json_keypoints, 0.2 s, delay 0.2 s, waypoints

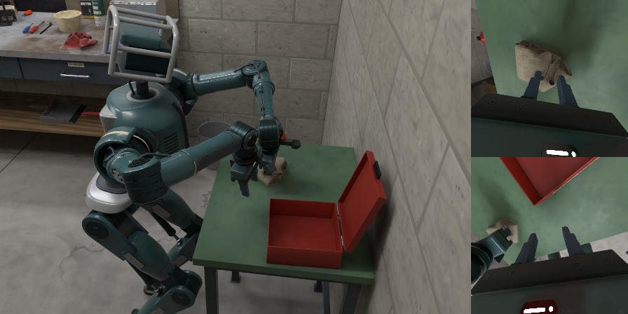R 398 -153 954, 8 24 -97, -27 -93 -26, 50. L 436 45 883, 3 39 -92, -6 -92 -39, 33. Base. Camera 545 -1124 1743, -16 80 -57, 98 20 0
{"right": {"points": [388.8, -182.4, 1070.3, 407.4, -120.6, 963.2, 388.5, -185.5, 945.3]}, "left": {"points": [432.8, -2.1, 993.2, 434.3, 20.7, 872.5, 437.6, 69.0, 893.2]}, "base": [0.0, 0.0, 0.000]}

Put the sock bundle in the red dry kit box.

{"right": {"points": [395.6, -114.0, 1067.2, 414.9, -49.9, 960.8, 394.7, -119.4, 941.6]}, "left": {"points": [414.9, 114.2, 1059.3, 415.9, 94.8, 934.5, 417.3, 172.8, 947.4]}}
